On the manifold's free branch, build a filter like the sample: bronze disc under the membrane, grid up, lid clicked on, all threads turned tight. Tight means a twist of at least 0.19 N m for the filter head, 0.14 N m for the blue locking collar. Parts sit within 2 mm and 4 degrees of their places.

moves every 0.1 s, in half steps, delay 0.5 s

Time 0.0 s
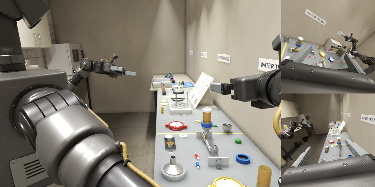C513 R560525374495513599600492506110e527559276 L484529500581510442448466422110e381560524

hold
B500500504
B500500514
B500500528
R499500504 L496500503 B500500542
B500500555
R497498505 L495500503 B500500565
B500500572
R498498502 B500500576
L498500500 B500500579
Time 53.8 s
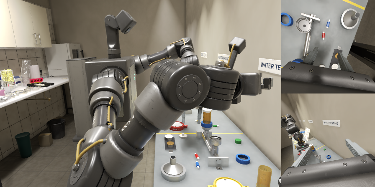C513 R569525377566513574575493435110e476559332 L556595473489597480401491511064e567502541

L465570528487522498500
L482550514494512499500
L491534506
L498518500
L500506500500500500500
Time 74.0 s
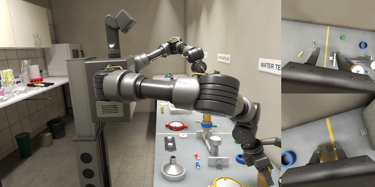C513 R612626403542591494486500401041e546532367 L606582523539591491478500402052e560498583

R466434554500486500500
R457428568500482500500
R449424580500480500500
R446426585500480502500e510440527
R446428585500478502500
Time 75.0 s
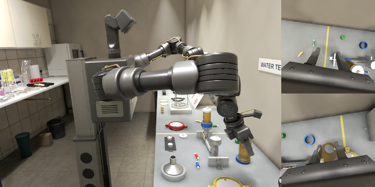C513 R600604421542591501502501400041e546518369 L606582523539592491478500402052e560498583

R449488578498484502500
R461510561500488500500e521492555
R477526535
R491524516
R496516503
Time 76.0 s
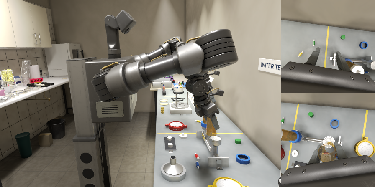C513 R580592452541591511526500403041e554504389 L606582523539592491478500402052e560498583

R517508503
R526514505
R530518508
R524522507
R513524503
R504520501
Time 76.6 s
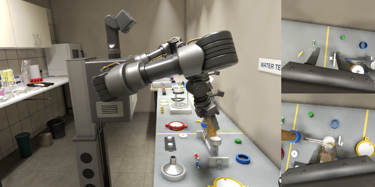C513 R580593452541591511526500403041e554505389 L606582523539591491478500402052e560498583

R502510500500500500500
hold
hold
hold
R500502500500500500518
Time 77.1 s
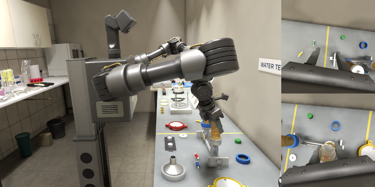C513 R585598453541591511526500403041e556510390 L606582523539592491478500402052e560498583

hold
hold
hold
hold
hold
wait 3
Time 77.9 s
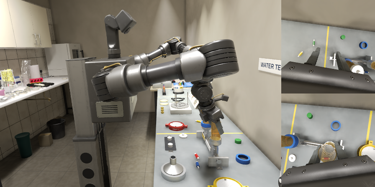C513 R585598453541591511526500403041e556511390 L606582523539591491478500402052e560498583

hold
R496490499500500500521
R491480498
R483464495
R476450495
R470428492498498500500
R466416484496494501500e468426482
R470416465493484504500e456430462
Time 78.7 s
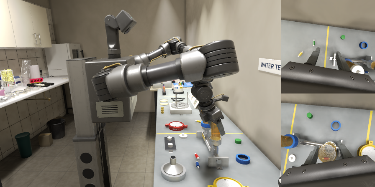C513 R585598453541591511526500403059e556511390 L606582523539592491478500402052e560498583

R482428440487474505500
R498448411481462508500
R511468392479454508500
R523490381477448509500
R531504383477444509500e452520424
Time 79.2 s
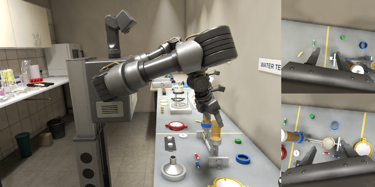C513 R580585452541591511527499404080e552500388 L606582523539592491478500402052e560498583

R546524397478442511500e474524452
R559542419478440511500
R573562457480438510500
R576576495480438510500
R574580534482436512500
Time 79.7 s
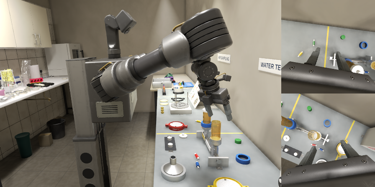C513 R579574432533594509555489417080e539495369 L606582523539591491478500402052e560498583

R567580558482436512500
R558578576486436511500
R552576583488438511500
R544578587490438512500
R540580586490442512500
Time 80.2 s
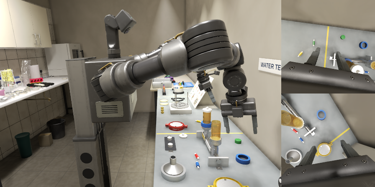C513 R593584416521598506588484455080e540502367 L606582522539591491478500402052e560498583

R535580583494448509500
R529578572496454509500
R519568551497466507500
R510556531499478504500
R505538515500490500500
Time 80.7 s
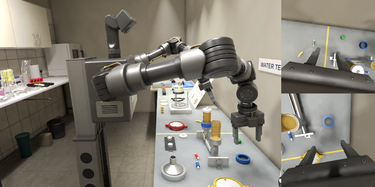C513 R607602431508600502600492505080e557511393 L606582523539591491478500402052e560498583

R501526506500496500500
hold
hold
hold
R500520500
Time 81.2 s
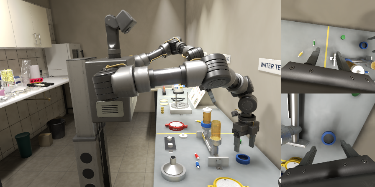C513 R613619446500600500593500537080e563524417 L606582523539591491478500402052e560498583

R498538500500500498500
R498550500
R500540500
R500526500
hold
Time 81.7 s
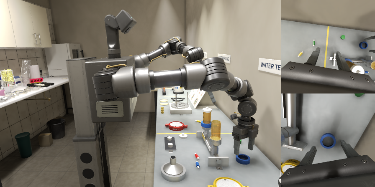C513 R613623447500600500592500539080e564526419 L606582523539591491478500402052e560498583

hold
hold
R500500500500500500460
R500500500500500500460
R500500500500500500460
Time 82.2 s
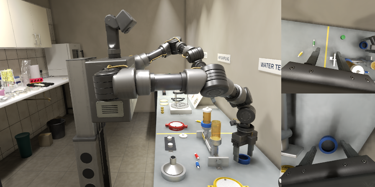C513 R613631447500600500592500539080e564532420 L606582523539592491478500402052e560498583

R500500500500500500460
R500498500500500500460
R498498500500500500490
R498496500500500500490
R500482500500498500490
R500462498
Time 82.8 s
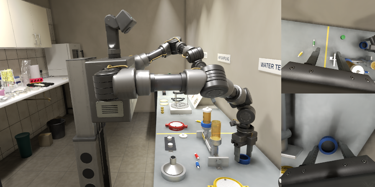C513 R613632447500600500592500539059e564533420 L606582523539591491478500402052e560498583

R497434495500492500500
R493412487500486500500
R487394476500480500500
R480388463500478502500
R473388457500474502500
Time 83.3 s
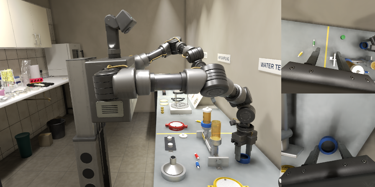C513 R613630447500600500592500540058e564532420 L606582523539592491478500402052e560498583

R467390450500472502500
R459392451500472502500
R450394455500472502500
R439398472500472502500
R431406494500472500500
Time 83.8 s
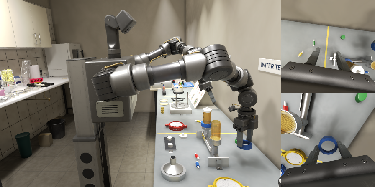C513 R610608442501600500586499551058e562515412 L606582523539592491478500402052e560498583

R431426532498474500500e464432493
R438452564498476502500
R452482583498480502500
R467506580500484502500
R481522557
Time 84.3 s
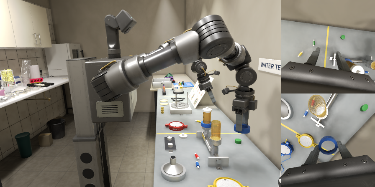C513 R599584432500600501572499569058e553494398 L606582523539592491478500402052e560498583

R490526531
R496518511
hold
hold
R500500500500498500500
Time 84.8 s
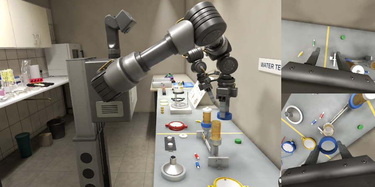C513 R587576447500600500559500581058e549485401 L606582523539591491478500402052e560498583

hold
hold
hold
R491502506
R482506514
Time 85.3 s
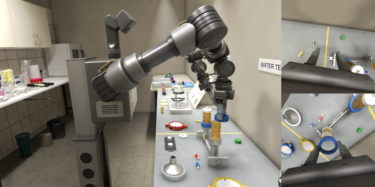C513 R587579449500600500559500581058e551487403 L606582523539591491478500402052e560498583

R475514517
R478522515
R486530509
R493534504
R498532500
